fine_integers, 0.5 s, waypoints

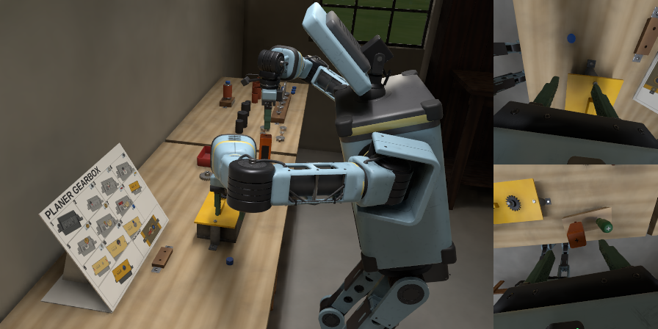R 373 -248 282, 0 0 -100, 13 -99 0, 84. L 428 118 120, 1 1 -100, 99 -12 1, 62. Base. Camera 231 1200 815, 13 -89 -44, -99 -16 4
37275,-24847,28195,-31307,-2041,-19,8400,42817,11754,12039,-23468,-20863,-200,6199,0,0,0

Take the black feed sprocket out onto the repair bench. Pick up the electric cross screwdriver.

37278,-24890,28144,-31301,-2041,-6,8400,47118,-4371,13886,-22360,-22044,-146,6199,-19,4,0
